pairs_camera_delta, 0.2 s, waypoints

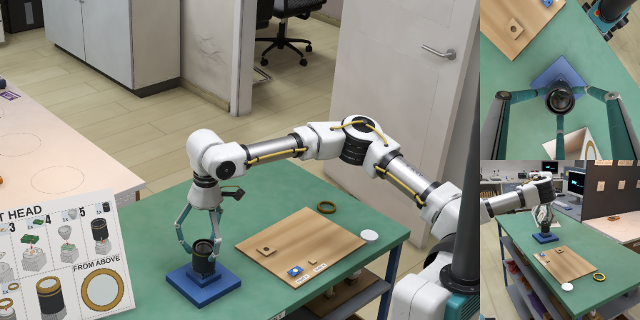R -90 225 1699, -4 86 51, -49 42 -76, 53, tips 0 -33 198, 29 16 199, -28 17 199. Base. Camera 1170, 4 -86 -51

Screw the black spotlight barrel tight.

position x=+0 y=+0 z=+0 rotation rx=-1.4 ry=+31.1 rz=+18.2 grip=-15 thumb thumb_x=+0 thumb_y=+12 thumb_z=-2 index index_x=-17 index_y=-9 index_z=-5 middle middle_x=+16 middle_y=-10 middle_z=-4
